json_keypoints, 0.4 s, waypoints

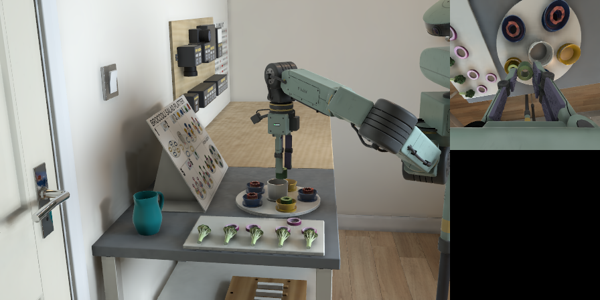R 615 -2 127, 0 1 -100, -31 -95 -1, 29. Base. Camera 647 1368 545, 9 -96 -26, -100 -8 -3
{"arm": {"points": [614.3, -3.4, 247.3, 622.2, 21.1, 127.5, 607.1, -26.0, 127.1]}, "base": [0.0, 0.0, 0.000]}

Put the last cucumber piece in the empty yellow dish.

{"arm": {"points": [595.9, -103.9, 226.9, 603.1, -82.4, 106.9, 589.3, -125.2, 106.8]}}
